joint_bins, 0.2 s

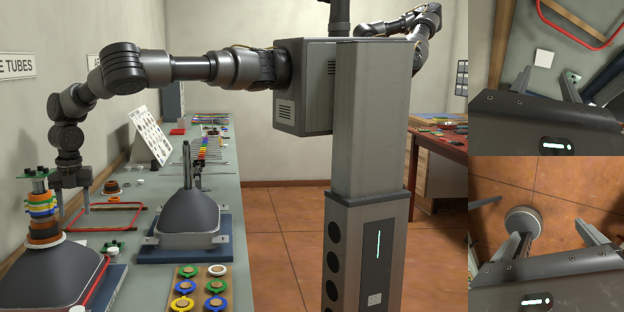R joints 137 52 -129 132 -73 20 156, 397 -357 314, 0 0 -100, 11 -99 0, 110. L joints 74 106 -104 79 -63 10 -123, 154 775 110, 0 -1 -100, -13 -99 1, 56. Torso joints 756. Base. Camera -1028 754 516, 91 -35 -23, -36 -93 -2

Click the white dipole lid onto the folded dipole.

128 128 128 128 128 128 128 255 127 123 111 121 146 134 129 129 128 128 128 128
